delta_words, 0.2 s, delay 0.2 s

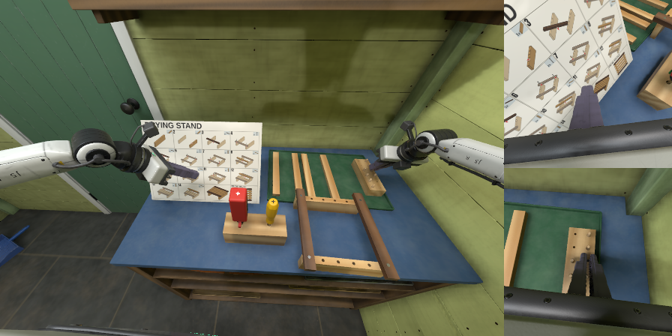R 510 491 497, 7 86 50, 99 0 -15, 6. L -192 406 377, 45 77 44, 70 0 -72, 0. Base. Head 5 45. Camera 1358, 0 71 71, 100 0 0

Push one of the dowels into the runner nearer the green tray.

R left 8 up 36 near 7 tipaway 0 close 6 L right 0 open 1
